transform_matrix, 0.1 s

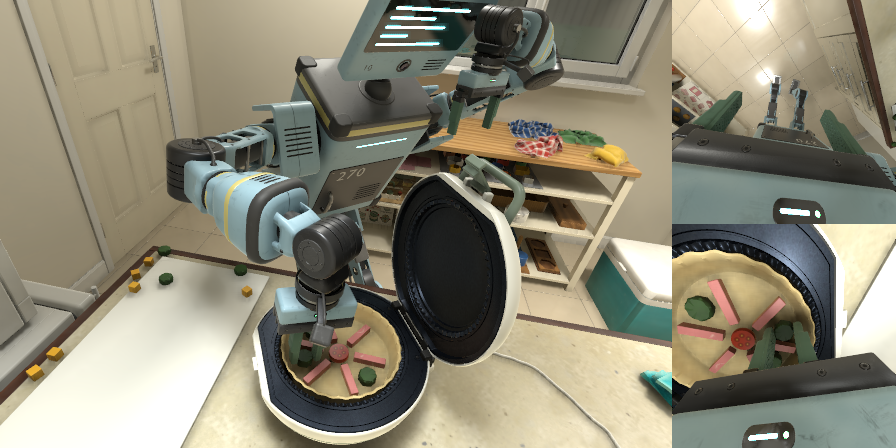R 566 -443 76, -2 -12 -99, -25 -96 12, 27. L 351 100 311, 0 0 -100, 0 -100 0, 110. Base. Camera 896 -635 571, -69 48 -55, 53 84 7
right matrix: 0.968 -0.249 -0.020 0.566 -0.250 -0.961 -0.118 -0.443 0.011 0.119 -0.993 0.076; gripper: 0.027
left matrix: 1.000 -0.001 0.001 0.351 -0.001 -1.000 0.000 0.100 0.001 0.000 -1.000 0.311; gripper: 0.110
base: 0.000 0.000 0.000

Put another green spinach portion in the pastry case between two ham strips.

right matrix: 0.968 -0.249 -0.019 0.566 -0.250 -0.961 -0.117 -0.444 0.011 0.118 -0.993 0.072; gripper: 0.025
left matrix: 1.000 -0.001 0.001 0.352 -0.001 -1.000 0.000 0.100 0.001 0.000 -1.000 0.311
